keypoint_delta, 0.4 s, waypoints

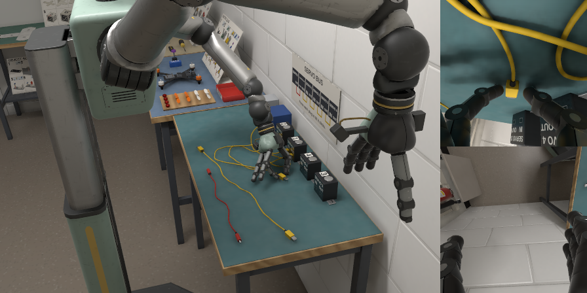R 248 455 626, 0 100 0, -23 0 97, 126, tips 0 -75 145, 23 74 147, 0 74 147, -23 74 147. L 161 870 1302, 27 83 -48, 83 5 56, 24, tips 0 21 144, 23 -103 129, 0 -20 147, -23 -103 129. Base. Camera 888, -3 50 87, 100 6 0

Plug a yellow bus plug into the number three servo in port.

R500500500 L499503499495501497503501502t500499501i500500500m500504500r500499500 B500500500
